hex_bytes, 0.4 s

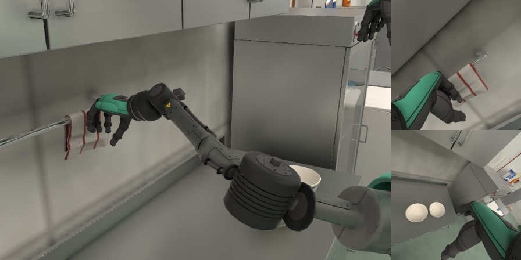R 457 122 1036, 0 100 0, -25 0 97, 96, tips 15 -12 123, 21 106 124, 4 106 125, -13 107 122, -28 104 102. L -225 329 945, -49 82 29, 70 57 -42, 24, tips 10 -5 125, 20 -37 119, 4 -50 123, -13 -56 123, -29 -56 110. Camera 1548, 0 33 94, 100 0 0

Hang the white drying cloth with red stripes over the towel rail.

800800800800800800000800800800800800800800800800800800800800800800813A4266780080080058B80C8337FF8056818117FF73880180A7457F680A7187F0
